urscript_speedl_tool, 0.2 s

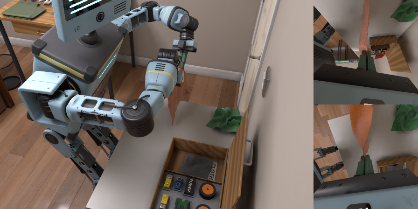R 41 845 976, 5 98 17, 96 0 -28, 2. L 105 832 1152, -19 72 -67, 85 -22 -48, 2. Base. Camera 1096, -1 69 73, 100 2 0

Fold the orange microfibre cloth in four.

speedl(in_tool([0.000, 0.001, -0.002, 0.00, 0.00, 0.00]), a=5) # right
rq_move(255) # right
speedl(in_tool([0.000, 0.000, 0.000, 0.00, 0.00, 0.00]), a=5) # left
rq_move(255) # left
set_base([0.000, 0.000, 0.00])
